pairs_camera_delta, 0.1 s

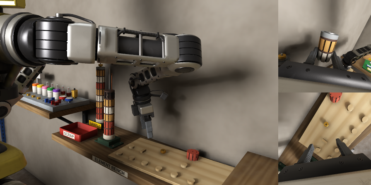R 31 149 898, 14 94 30, 24 26 -93, 74. L -191 -167 1000, 99 0 16, 16 21 -96, 44. Base. Camera 442, 3 -98 -21

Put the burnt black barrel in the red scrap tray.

R: position x=-40 y=-32 z=-8 rotation rx=+2.5 ry=-4.3 rz=-7.1 | L: position x=-26 y=-10 z=+21 rotation rx=+0.1 ry=-2.7 rz=-0.6 grip=-10
